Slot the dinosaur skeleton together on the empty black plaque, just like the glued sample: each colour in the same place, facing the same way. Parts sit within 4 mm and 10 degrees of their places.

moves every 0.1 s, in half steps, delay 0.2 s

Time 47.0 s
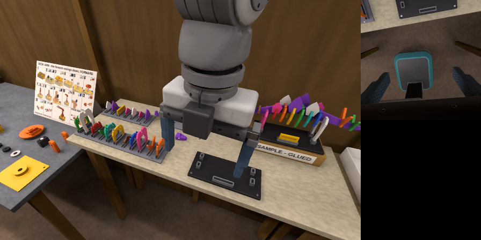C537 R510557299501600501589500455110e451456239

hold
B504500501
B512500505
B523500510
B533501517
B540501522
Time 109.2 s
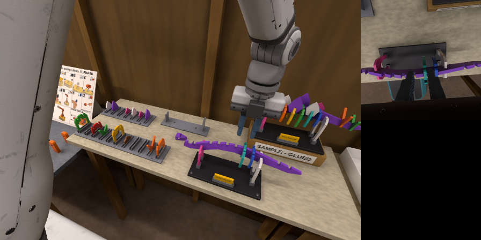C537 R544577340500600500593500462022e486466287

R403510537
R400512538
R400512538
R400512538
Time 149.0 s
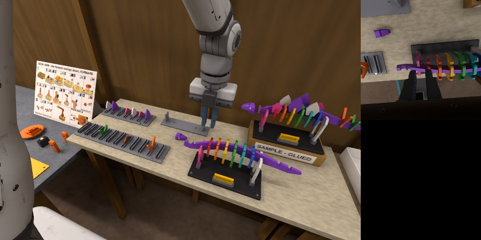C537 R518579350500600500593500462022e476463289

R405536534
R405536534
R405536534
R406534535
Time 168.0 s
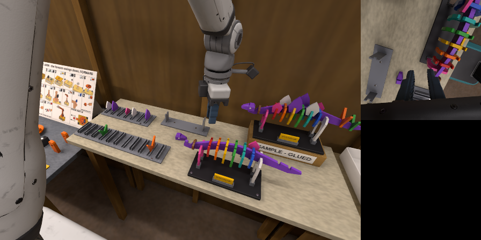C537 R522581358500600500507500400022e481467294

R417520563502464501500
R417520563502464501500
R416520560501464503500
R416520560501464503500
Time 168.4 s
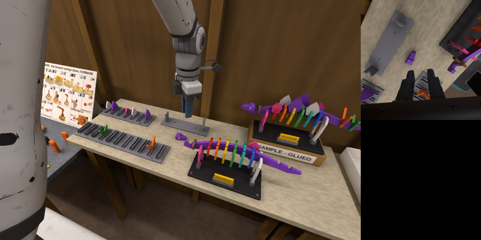C537 R502586373500600500537500407022e474470305

R418520561502464501500
R417520563500464500500
R415518562500464500500
R415520562502464501500
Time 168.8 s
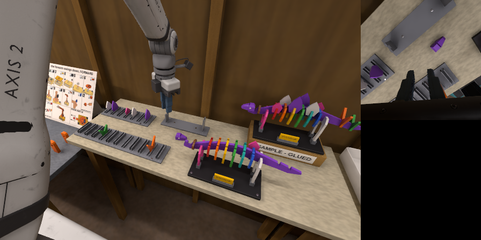C537 R484590386500600500560500420022e467474314

R416520560502464501500
R418520561502464501500
R418520561502464501500
R418520561502464501500
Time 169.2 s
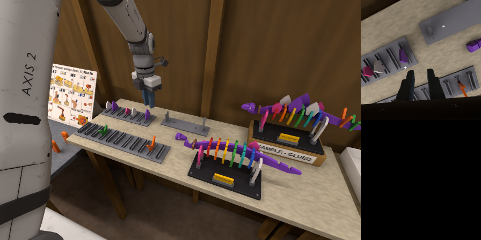C537 R466594399500600500580500439022e460481324

R423522557500468500500
R443528542500476500500
R465532525502486501500
R486522510502494501500
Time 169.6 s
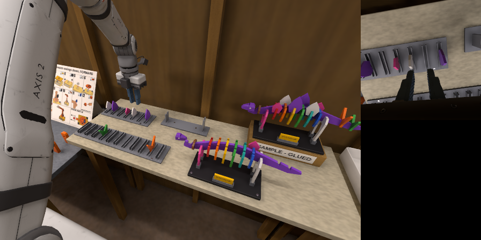C537 R450600411500600500591500459022e452490333

R498510503
R500504500
hold
hold
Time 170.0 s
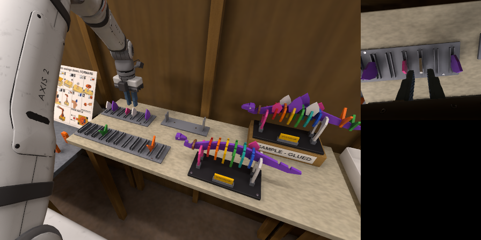C537 R448603412500600501592501462022e451493335

hold
R500514500
R500532500
R500542500
R500536500
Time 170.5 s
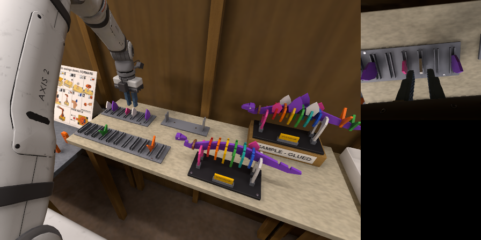C537 R448605412500600501592501462022e451494336

R500522500
R500508500
hold
R500498500500500500478
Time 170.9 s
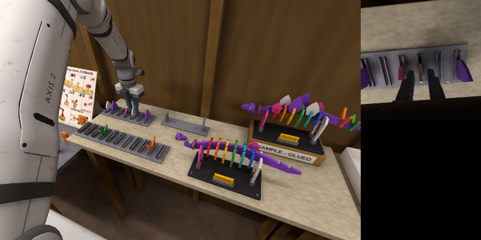C537 R448612413500600501592501462022e451497338

R500498500
hold
hold
hold
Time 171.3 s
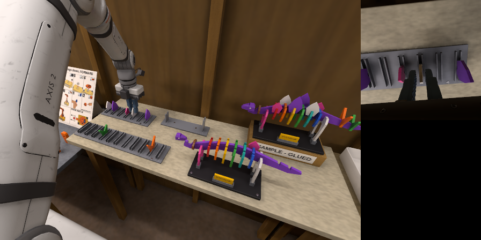C537 R448612413500600501592501462007e451497338

hold
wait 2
R500478500
R501454498
R506432494500502500500
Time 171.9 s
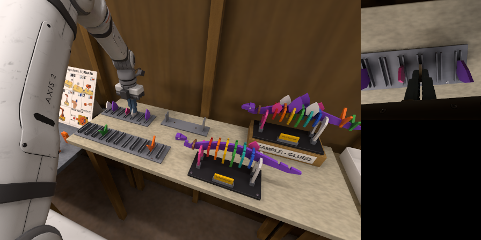C537 R448611413500600501592500462004e451496337

R514426485500506500500
R537436469500516500500
R555454452500526500500
R569470440499532502500
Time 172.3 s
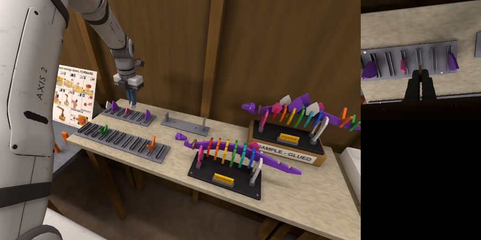C537 R450597411500600501591501459004e453487330

R578478434497536501500
R583480430498538499500
R581480429498538499500
R580480430498538499500
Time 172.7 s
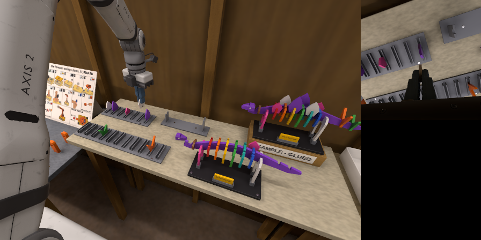C537 R466591398499600501578501437004e461478319

R582480431498538499500
R582480431498538499500
R580480430500538500500
R580480430500538500500
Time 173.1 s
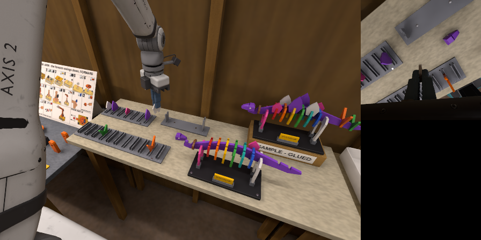C537 R483587383499600501557501418004e468471309

R581480429498538499500
R583480430498538499500
R582478431498538499500
R580478430498538499500
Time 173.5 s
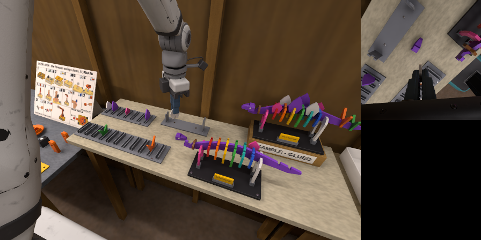C537 R501582367499600501532501405004e473466298

R580480430498538499500
R582480431498538499500
R582480431498538499500
R582480431498538499500
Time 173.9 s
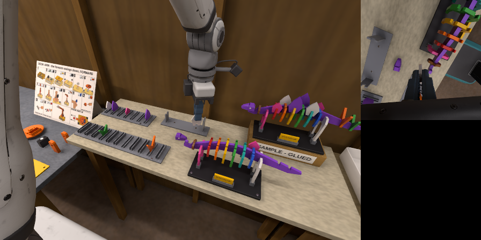C537 R519578353499600501503501400004e478464289

R581480433498536499500
R577486435498534499500
R568494442498532499500
R547512459500522500500
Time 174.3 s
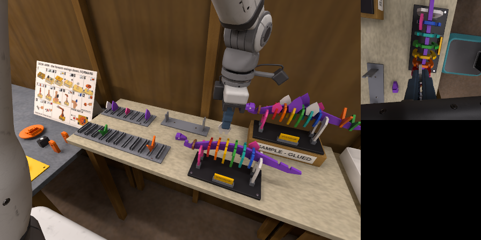C537 R536574338499600500476500403004e482463283

R526528478501512498500
R509524494
R503512499
R500504500
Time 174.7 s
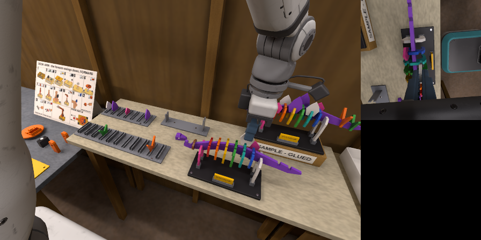C537 R545577330500600501462501407004e486464282

hold
hold
hold
R500502500
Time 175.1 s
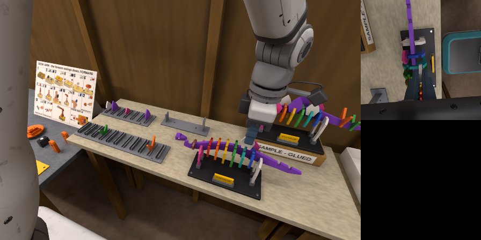C537 R545578330500600501462501407004e487464282

R502506501
R500508500
R500510500
R500510500
R500512500
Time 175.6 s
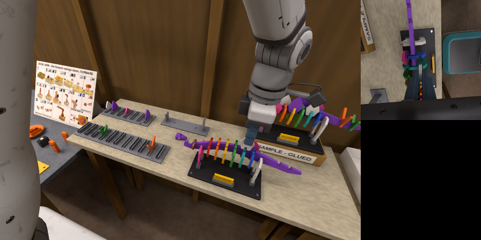C537 R545579330500600501462501407004e487465283

R500512500
R500512500
R500510500
R500510500
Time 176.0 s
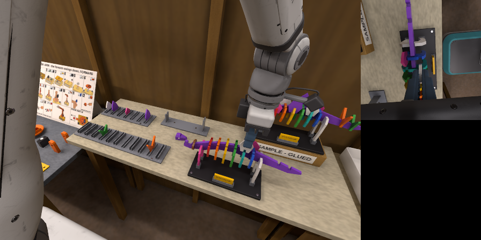C537 R545582330500600501462501407004e489465284

R500512500
R500512500
R500510500
hold
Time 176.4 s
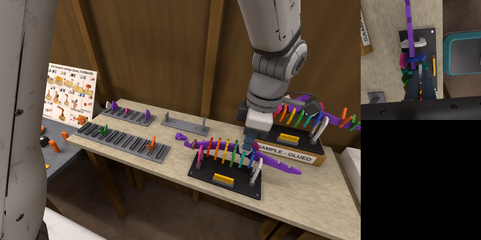C537 R545584330500600501462501407004e489466285

R500502500
hold
hold
R500500500500500500515
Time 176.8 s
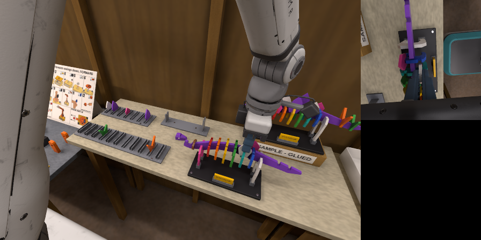C537 R545586330500600501462501407004e490466285

R500500500500500500509
hold
hold
hold
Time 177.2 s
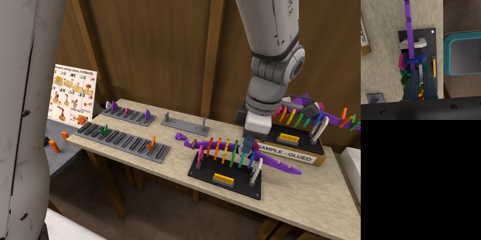C537 R545586330500600501462501407013e490466285

hold
R500470500
R499442502500500500509
R495426504500498500500
R488432511500492500500
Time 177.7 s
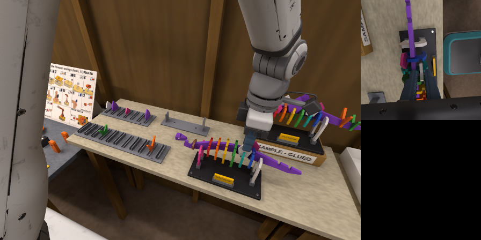C537 R545582331500600501462501407013e489466285

R473456528500484500500
R455484540500476500500
R442508553500468500500
R438520560500464500500
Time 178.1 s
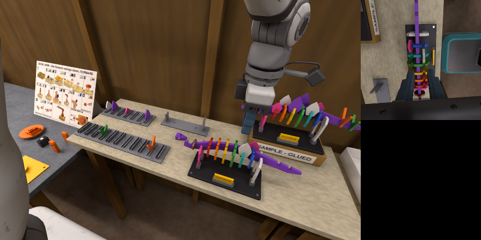C537 R539570336500600501473501404022e481462281

R434524562499464502500
R434524562499462502500
R434524562502462501500
R434522562502462501500
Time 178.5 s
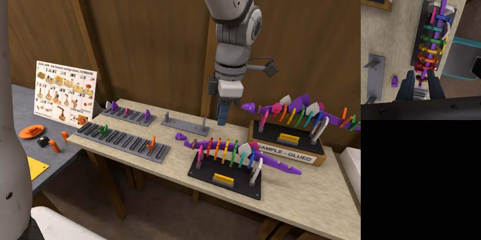C537 R526575349500600500500500400022e479463288

R433522560502464501500
R434524562502464501500
R434522562502462501500
R434522562500462500500
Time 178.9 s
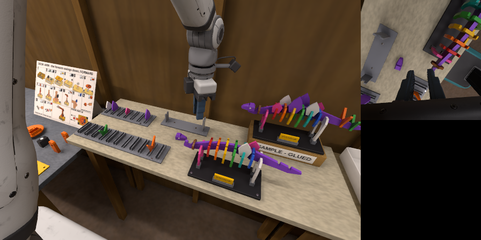C537 R511580362500600501527501404022e476466296

R435524561500464500500
R434524562502464501500
R434524562502462501500
R434522562502462501500
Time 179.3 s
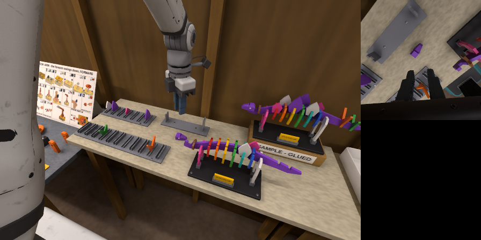C537 R497585376500600500553500415022e472470306

R434522562500464500500
R434522562500464500500
R432524561502462501500
R433524560502462501500
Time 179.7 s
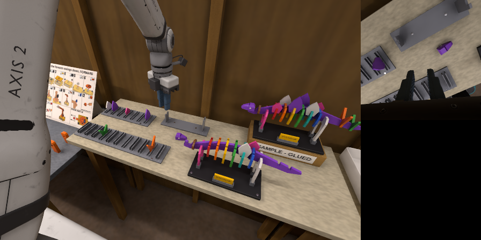C537 R482590389500600500574500433022e467476316

R436524559502464501500
R439524558500466500500
R453530544500474500500
R471534527502484501500
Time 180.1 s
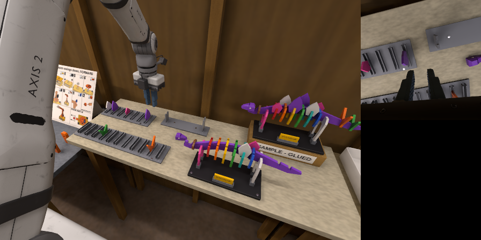C537 R469595402500600500590500455022e461483326

R488524511
R496512502
R500504500500500500500
hold
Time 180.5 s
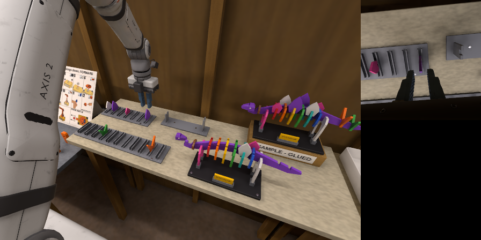C537 R465600406500600501592501462022e460487330

R500500500
hold
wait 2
R500518500
R500536500
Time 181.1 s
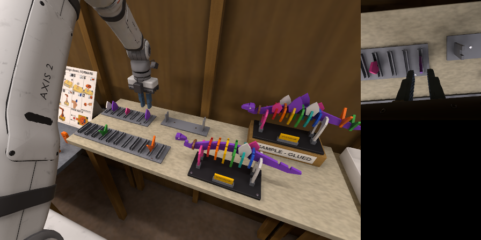C537 R465601406500600501593500462022e460487330

R500548500
R502546501
R500528500
R500508500
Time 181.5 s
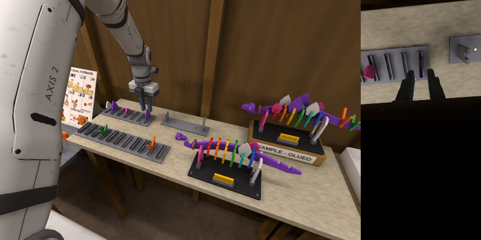C537 R465608406500600500593500462022e460492334

hold
R501500498500500500478
R500500500
hold
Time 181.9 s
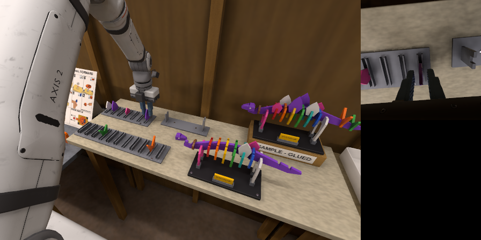C537 R465611406500600501593500462022e460492334

hold
hold
hold
hold
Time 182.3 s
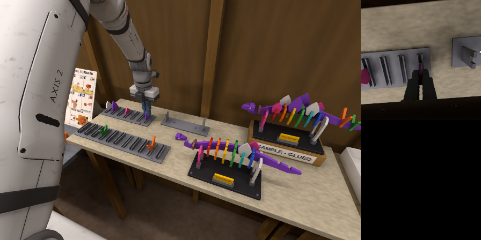C537 R465611406500600500592500462004e460492334

hold
R500478500
R501456498
R507436493500504500500
R517432485500510500500
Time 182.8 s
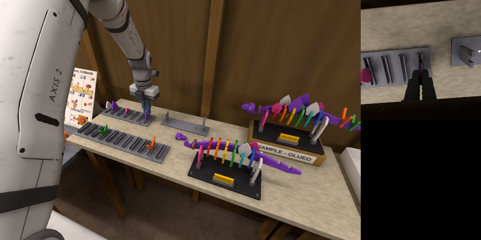C537 R465606406500600501593500462004e460490332

R534442472500518500500
R549460457500528500500
R557472451500534500500
R562478447498536499500
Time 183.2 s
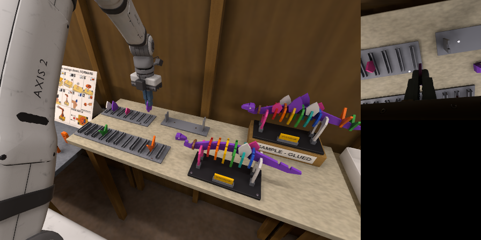C537 R471594400500600501587501450004e463482324

R563480446498536499500
R563482446500536500500
R563480446500538500500
R563480446500538500500
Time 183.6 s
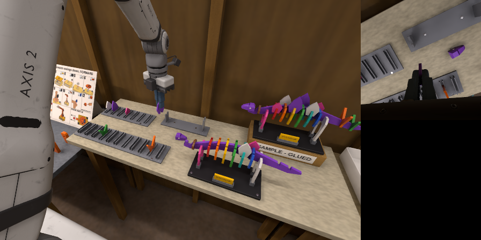C537 R485590389500600501570501429004e468476315

R563480446498536499500
R562480444498536499500
R562480444498536499500
R563480446500538500500
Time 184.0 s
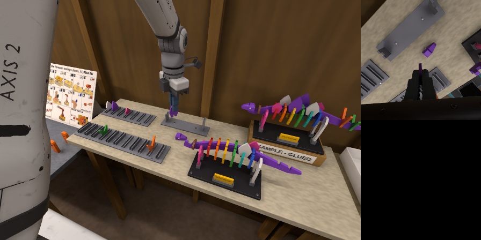C537 R499586377500600501548501412004e473471307

R563480446500538500500
R563480446498536499500
R563480446498536499500
R563480446500536500500
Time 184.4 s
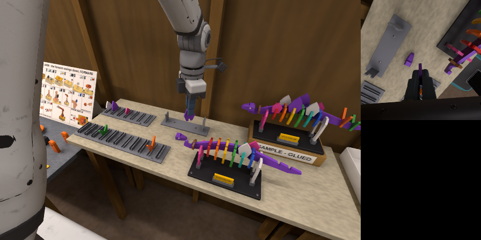C537 R512582365500600501522501402004e477467299

R563480446500536500500
R563480446498538499500
R562480447498538499500
R561482446498536499500
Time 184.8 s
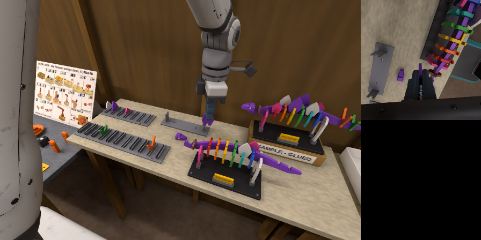C537 R526577353500600501494501400004e481465292

R559484448500534500500
R556488453500532500500
R542502465498524499500
R526514478498516499500
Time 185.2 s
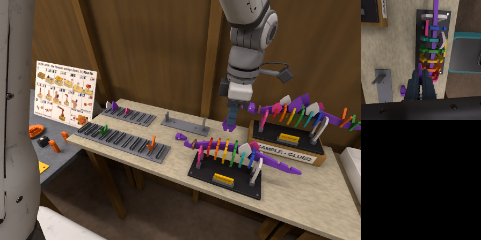C537 R539574342499600501469501405004e484465286

R511516490
R504510498
R500504500
hold
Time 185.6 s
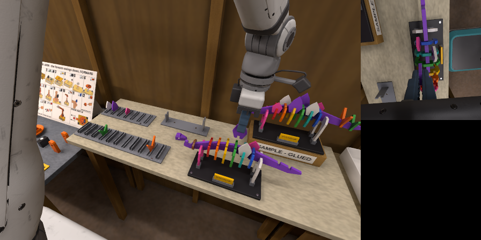C537 R543577339500600500462500408004e486465287

hold
R500502500
R500508500
R500512500501500503500
R500510500
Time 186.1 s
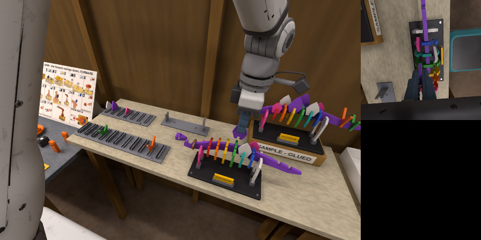C537 R542578340500600500462500407004e487466287

R500510500
R498510499
R500512500
R500512500
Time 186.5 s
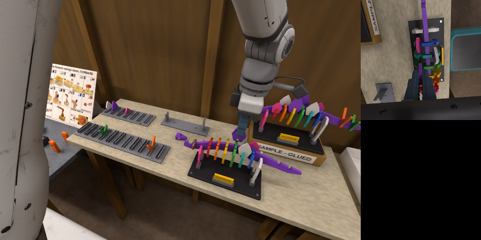C537 R542580340499600501462500407004e488466288

R500512500
R498510499
R500510500
R500512500
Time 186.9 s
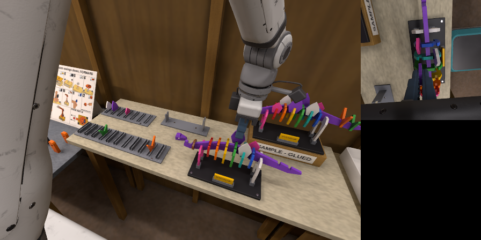C537 R542583340499600501462500407004e489467289

R500510500
R500506500
hold
hold
